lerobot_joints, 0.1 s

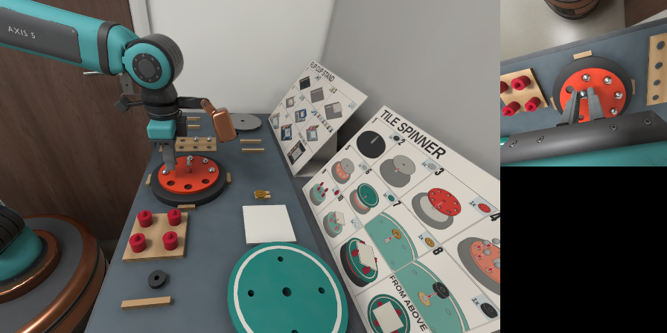R joints 28 1 100 0 79 -8, 592 -285 89, 0 1 -100, 35 94 0, 16. Base. Camera 526 -763 422, 42 69 -59, 88 -46 7
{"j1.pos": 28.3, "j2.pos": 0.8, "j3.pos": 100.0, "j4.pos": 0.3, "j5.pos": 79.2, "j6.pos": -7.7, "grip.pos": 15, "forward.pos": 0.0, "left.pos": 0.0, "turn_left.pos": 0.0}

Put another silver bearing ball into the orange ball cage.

{"j1.pos": 30.7, "j2.pos": 1.6, "j3.pos": 101.0, "j4.pos": -0.2, "j5.pos": 77.4, "j6.pos": -10.1, "grip.pos": 10, "forward.pos": 0.0, "left.pos": 0.1, "turn_left.pos": 0.0}
